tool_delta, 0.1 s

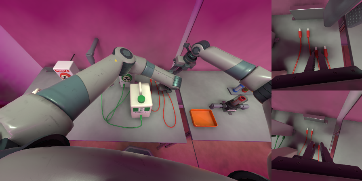R 265 572 545, -28 94 20, 96 27 8, 31. L 215 713 498, -5 90 43, 99 0 11, 15. Base. Camera 729, 0 82 57, 100 0 0

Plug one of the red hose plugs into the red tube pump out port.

R500500500 L499500502500500500485 B500500500
